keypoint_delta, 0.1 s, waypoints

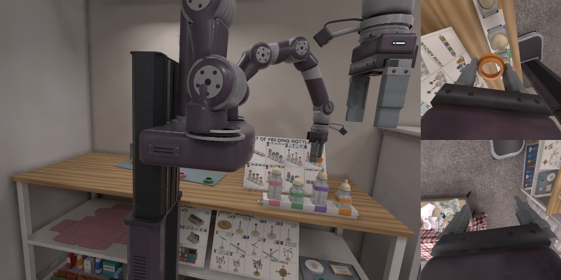R 270 15 388, 0 100 0, 17 0 99, 94. L 477 230 976, -1 100 0, -66 0 -75, 57. Base. Camera 455, 1 17 98, 100 -5 0

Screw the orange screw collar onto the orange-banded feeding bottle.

R500500500499500500499500500 L554503472512500503493500492 B501500500
